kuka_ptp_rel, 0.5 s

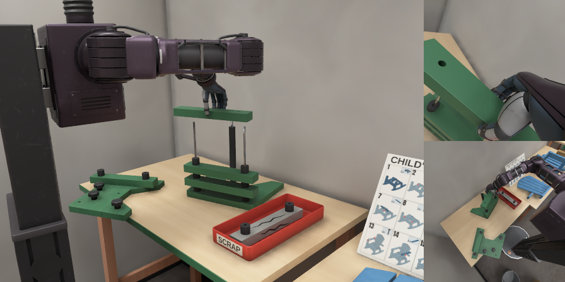R joints 88 11 -93 103 53 -70 67, 475 127 1070, 0 0 -100, 85 53 0, 43, tips 12 10 104, 18 66 105, 3 66 105, -12 66 103, -23 65 91. Torso joints 764. Base. Camera -144 -918 1290, 49 83 -26, 86 -52 -4

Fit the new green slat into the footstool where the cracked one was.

PTP_REL {A1 -0.04, A2 0.37, A3 0.02, A4 0.31, A5 -0.04, A6 0.10, A7 0.00}
GRIP(28.2)
SET_base({forward -5.0, left -23.7, turn_left -2.95})
